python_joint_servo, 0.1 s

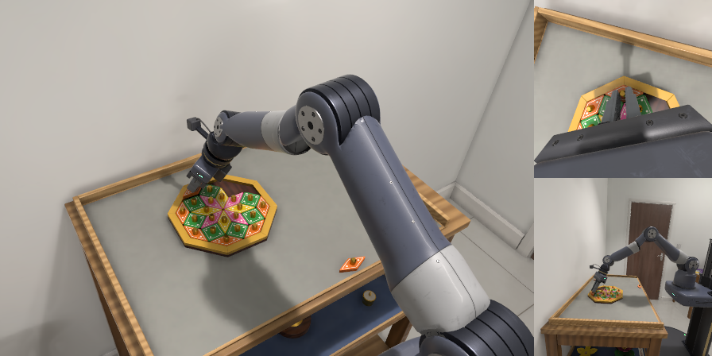R joints -3 64 57 24 37 -48, 735 93 51, 39 27 -88, 57 -82 0, 12. Torso joints 502. Base. Camera -41 414 831, 61 -41 -67, -53 -85 4
arm.servo_j([-0.056, 1.114, 0.991, 0.423, 0.649, -0.842])
arm.gripper.move(0.012)
torso.move(0.502)
base.move(0.000, 0.000, 0.000)

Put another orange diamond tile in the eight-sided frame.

arm.servo_j([-0.055, 1.128, 0.990, 0.430, 0.637, -0.853])
arm.gripper.move(0.008)
